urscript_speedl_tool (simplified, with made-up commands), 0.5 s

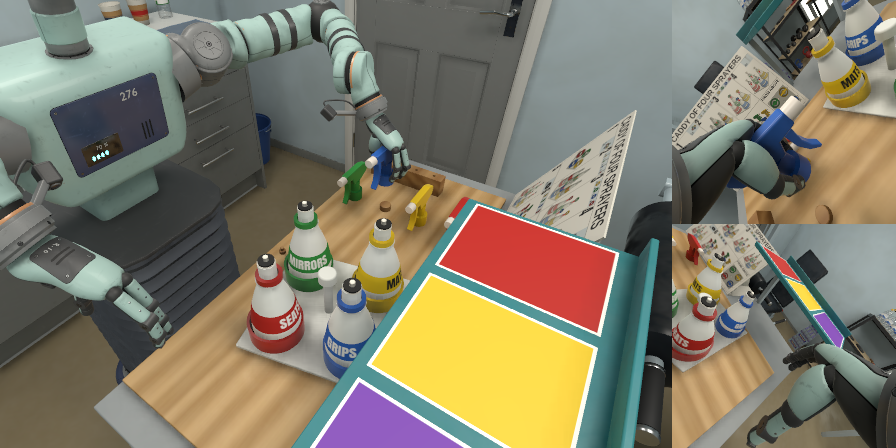R -233 354 255, 0 100 0, 94 0 -33, 81, tips 13 -10 103, 20 89 104, 5 89 105. L 94 458 687, 0 100 0, -75 0 66, 29, tips 13 -18 104, 20 -60 105, 5 -60 105. Base. Camera 607, -1 66 76, 100 2 0

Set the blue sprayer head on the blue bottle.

right: speedl(in_tool([-0.001, 0.000, 0.000, 0.00, 0.00, 0.00]), a=5)
right: rq_move(0)
right: set_thumb([0.000, 0.000, 0.000])
right: set_index([0.000, 0.000, 0.000])
right: set_middle([0.000, 0.000, 0.000])
left: speedl(in_tool([0.176, -0.098, -0.122, -0.01, 0.01, 0.57]), a=5)
left: rq_move(211)
left: set_thumb([-0.004, -0.001, 0.000])
left: set_index([0.000, 0.000, 0.000])
left: set_middle([0.000, 0.000, 0.000])
set_base([0.000, 0.000, 0.000])
